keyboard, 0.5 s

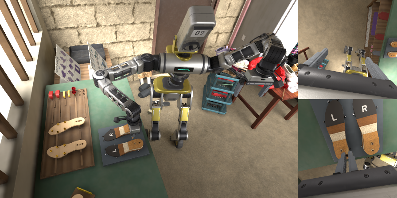R -33 881 560, -1 100 0, -29 0 96, 8. L 497 556 591, 0 100 0, -100 0 -4, 110. Base. Camera 1787, 5 72 69, 100 -6 0

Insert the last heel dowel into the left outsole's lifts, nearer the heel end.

R> d36 f13 s12 x8
